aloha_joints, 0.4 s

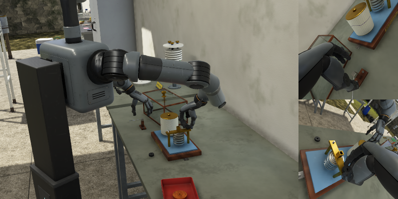R joints 66 54 -96 70 -40 54 78, 536 -140 129, 0 0 -100, -22 98 0, 17, tips 16 29 124, 25 63 124, 6 62 124, -14 43 56. L joints 33 66 -60 102 76 -33 -15, 548 224 92, 0 0 -100, -62 78 0, 64, tips 17 -6 124, 27 -87 125, 6 -87 124, -16 -87 121. Torso joints 832. Base. Camera -629 -1216 837, 61 71 -34, 74 -67 -6
[0.576, 1.153, -1.040, 1.779, 1.318, -0.574, -0.268, 0.67, 0.017, -0.006, 0.124, 0.027, -0.087, 0.125, 0.006, -0.087, 0.124, -0.016, -0.087, 0.121, 1.145, 0.950, -1.671, 1.229, -0.699, 0.940, 1.369, 0.17, 0.016, 0.029, 0.124, 0.025, 0.063, 0.124, 0.006, 0.062, 0.124, -0.014, 0.043, 0.056, 0.832, 0.000, 0.000, 0.000]

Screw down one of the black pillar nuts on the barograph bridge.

[0.576, 1.153, -1.040, 1.777, 1.320, -0.574, -0.270, 0.67, 0.016, -0.007, 0.124, 0.027, -0.087, 0.125, 0.006, -0.087, 0.124, -0.016, -0.088, 0.121, 1.249, 1.134, -1.877, 1.590, -0.818, 0.272, 2.162, 0.02, 0.021, 0.052, 0.117, 0.024, 0.052, 0.121, 0.006, 0.053, 0.120, -0.013, 0.043, 0.056, 0.832, 0.000, 0.000, 0.000]
